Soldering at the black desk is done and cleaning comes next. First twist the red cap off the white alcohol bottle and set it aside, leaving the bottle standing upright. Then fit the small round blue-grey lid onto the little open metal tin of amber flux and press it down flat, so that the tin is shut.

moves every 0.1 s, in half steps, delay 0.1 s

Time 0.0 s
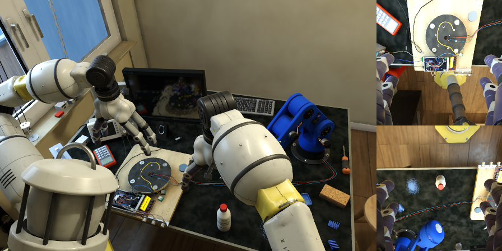C542 R509710406500600500406500534202t529383735i529616735m471616735r471384735e543643295 L416713473500600500594500467202t529617735i529383734m471383734r471617734e301656474

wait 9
Rt500501500i500499500m500499500r500501500 L502500499t500499500i500501500m500501500r500499500
R500504504500498500500t500512500i500488500m500488500r500512500 L514504496496496500500t500488500i500512500m500512500r500488500
R501508509500496500500 L529508493490494499500i500512500m500512500r500488500
R502512511500494500500t500510499i500489499m500489499r500511499 L541512493484492498500t500490500i500511500m500511500r500489500
R502512511500494500500t500506499i500490499m500490499r500510499 L544514491480490499500t500494500i500511500m500511500r500489500
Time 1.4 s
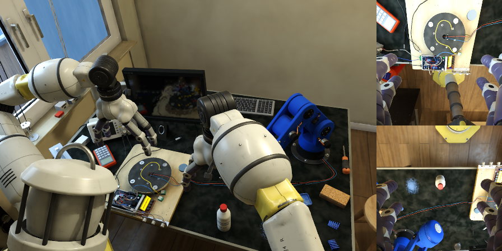C542 R509710407500600500405500532187t529394735i529606735m471606735r471394735e543644296 L419714471500600497595499469188t529607735i529394735m471394735r471606735e303654474

R501510509500494500500t500505500i500489500m500489500r500511500 L551516486480488499500t500495500i500511500m500511500r500489500
R501510509t500506500i500488500m500488500r500512500 L558516486479486497500t500494500i500511500m500511500r500489500
R502514511502494499500t500508500i500488500m500488500r500512500 L560518485476486496500t500493500i500511500m500511500r500489500
R501516513502492499500t500508500i500488500m500488500r500512500 L558520486476486496500t500492500i500511500m500511500r500489500
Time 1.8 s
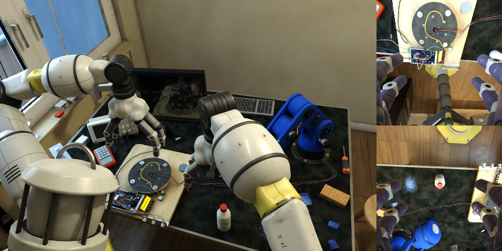C542 R510713409500600499404500528166t529401735i529593735m471593735r471407735e543646298 L430717468500598483597496477167t529599735i529406735m471406735r471594735e313649477

R501518516501492502500t500508500i500488500m500488500r500512500 L561524487475486495500t500492500i500511500m500511500r500489500
R504520517501492502500t500508500i500488500m500488500r500512500 L558526486475486495500t500492500i500511500m500511500r500489500
R502520518502492499500t500509500i500488500m500488500r500512500 L558526486475484495500t500491500i500512500m500512500r500489500
R502520518502490499500t500510500i500488500m500488500r500512500 L556528487478484495500t500491500i500512500m500512500r500488500
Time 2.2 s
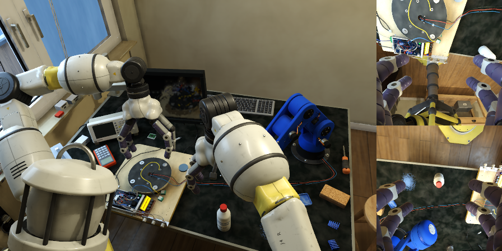C542 R510716412499600499402500522141t529412734i529578734m471578734r471422734e543649301 L442722464503594466599492488143t529589735i529420735m471420735r471580735e322648482

R501518516502490499500t500510500i500488500m500488500r500512500 L555530486478484495500t500491500i500512500m500512500r500488500
R504522517502492499500t500510500i500488500m500488500r500512500 L555534486475484495500t500491500i500512500m500512500r500488500
R502524518502492499500t500510500i500488500m500488500r500512500 L555534488475484495500t500490500i500512500m500512500r500488500
R501524516500492500500t500510500i500488500m500488500r500512500 L553536487477484494500t500490500i500505500m500505500r500495500
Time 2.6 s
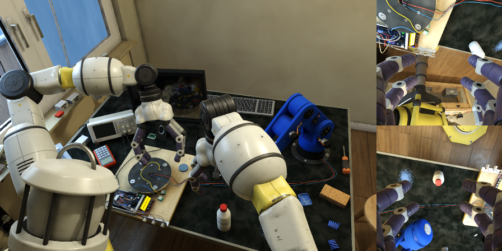C542 R511721416500600500401500515113t529425734i529563734m471563734r471437734e542651304 L455728460508587451600491500117t529577735i529435735m471435735r471566735e331650487

R503524515500492500500t500512500i500488498m500488498r500512498 L555538486478484495500t500490500i500505500m500505500r500495500
R503524515503492501500t500512500i500488491m500488491r500512491 L552540488476484496500t500489500
R501524516503490501500t500512500i500489485m500489485r500511485 L553542487475484495500t500500499i500502500m500502500r500498500
R503526515502492499500t500512500i500488479m500488479r500512479 L555542486475482495500t500493499i500513498m500513498r500487498
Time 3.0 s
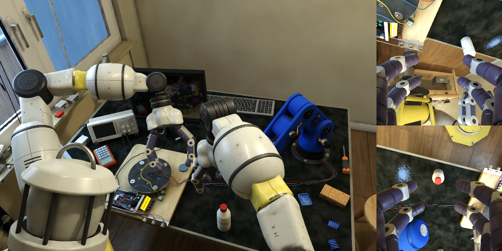C542 R511726420500600499400500509083t529439734i529548731m471548731r471452731e542655307 L466736457514577438599491512096t529564735i529442735m471442735r471558735e339654492

R501524516502494499500t500512493i500491485m500491485r500509485 L555544486478482495500t500495500i500501500m500501500r500499500
R501526513502494499500t500512486i500497492m500497492r500503492 L557546485478484495500t500489499i500512498m500512498r500488498
R502528511500494500500t500511481i500498498m500498498r500502498 L560548485478484495500t500498501i500494501m500494501r500506501
R502530511500494500500t500511484 L558550486476482496500
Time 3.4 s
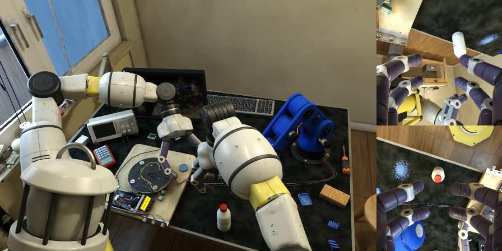C542 R511731423500600500400500503054t529456727i529535711m471535711r471465711e542658310 L479744453521565428597493523082t529556734i529448734m471448734r471552734e347661497

R502528511503494501500t500509499i500492497m500492497r500508497 L556550483479482497500t500502501
R501526509503494501500t500496507i500499500m500499500r500501500 L555550481481484496500
R503528508t500498499 L554552480483486496500
R502528511502496499500t500503491i500501501m500501501r500499501 L548554478483486496500
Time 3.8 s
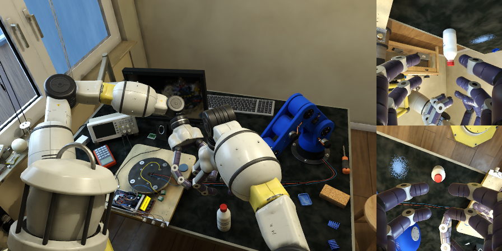C542 R512737425500600500400500498040t529465719i529531709m471531709r471469709e542662312 L491755449529553420595497533087t529557735i529444735m471444735r471557735e358668502

R500526507t500504491i500502500m500502500r500498500 L541556471488488496500
R499524503i500501500m500501500r500499500 L533554469493490497500
R500524500501498502500 L525548469496492498500
R501524502 L519544471
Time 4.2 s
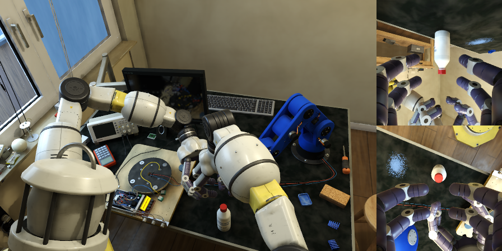C542 R512743427500600500400500496041t529467710i529533710m471533710r471467710e542665313 L501766443534545417592500538088t529557735i529444735m471444735r471557735e367675505

R502526503 L514536477
R499526503 L509528480
R500522500 L505514490500496500500
R500520500
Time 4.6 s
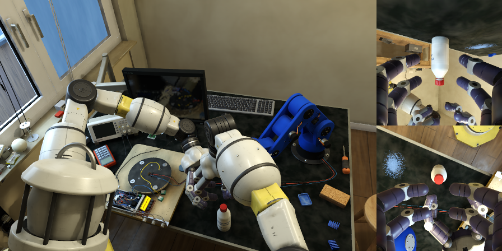C542 R512748427499600500400499495042t529466710i529533710m471533710r471467710e544668314 L504774437536544417592500540088t529557735i529444735m471444735r471557735e372679506

R500516500
R500512500
R500512500
R500512500
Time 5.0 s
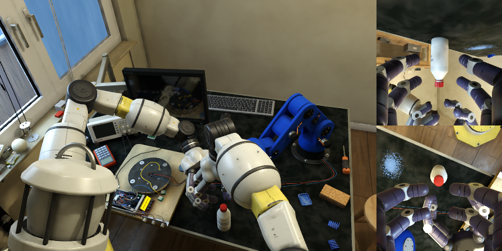C542 R512752427500600500400500495042t529466710i529533710m471533710r471467710e544669314 L505774437537544418591500541088t529557735i529444735m471444735r471557735e372679506

R500512500
R500512500
hold
hold
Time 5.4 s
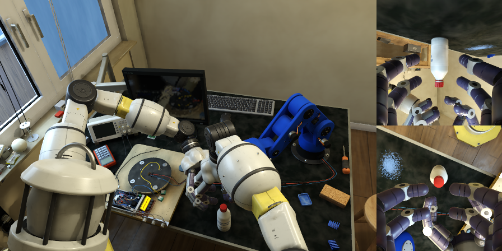C542 R512755427499600500400499495042t529466710i529533710m471533710r471467710e545670314 L505774437537544418591500541088t529557735i529444735m471444735r471557735e371679506

hold
R502502499500508500500 L503506493t500493500i500506500m500506500r500494500
R504506500499518498500 L506512487t500496499i500504499m500504499r500496499
R507510500500528500500 L509518480t500487498i500518497m500518497r500482497
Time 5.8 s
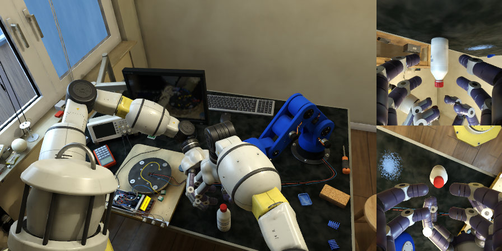C542 R512755427499600500400499498042t529466710i529533710m471533710r471467710e545671314 L505775437537544418591500541085t529555735i529444735m471444735r471556735e372679506

R508512502500534500500 L510518479t500494500i500505500m500505500r500495500
R509512499500534500500 L511520476i500504501m500504501r500496501
R509514499500534500500 L510520475t500493499i500509499m500509499r500491499
R509516496500534500500 L510516475t500501500i500500501m500500501r500500501
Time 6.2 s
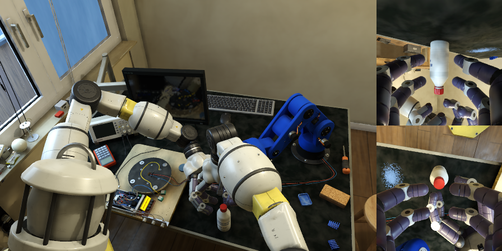C542 R514758427500600500402500521042t529466710i529533710m471533710r471467710e545670314 L507779432536544418591500540066t529546735i529454734m471454734r471546734e376680506

R509518496500534500500 L510512479t500502500
R508518497502534499500 L508510483t500504501r500505501
R507518496502534499500 L506508484i500498500m500498500e517490496
R508520495501536502500 L506508484e522484493
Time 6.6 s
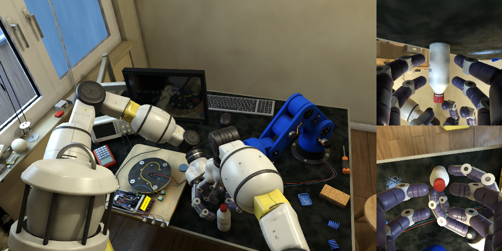C542 R516761426500600500411500546042t529466710i529533710m471533710r471467710e545669313 L509782427536544418591500540065t529546734i529455735m471455735r471545735e380681507

R508520495501534502500 L507508486e520486494
R507522496500528500500 L506508487
R502520496500520500500 L505504490
R501514497500512500500 L502504492
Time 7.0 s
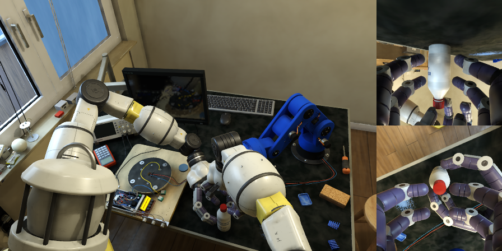C542 R517766425500600500426500567042t529466710i529533710m471533710r471467710e546669312 L511784424537544418591500541066t529546735i529455735m471455735r471545735e384679506

hold
hold
hold
Lt500495500i500505500m500505500r500495500
